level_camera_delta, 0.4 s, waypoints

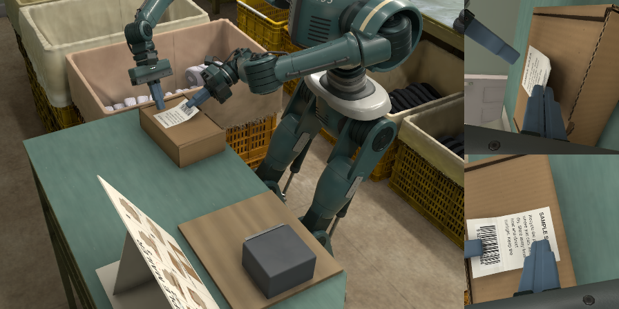R -186 857 1292, 28 87 -41, -82 -1 -57, 0. L -101 875 1324, -75 43 -50, 36 90 24, 0. Base. Camera 966, 1 62 78, 100 -2 0

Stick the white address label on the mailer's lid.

R510529487500500500500 L501504501500500500501 B500500500
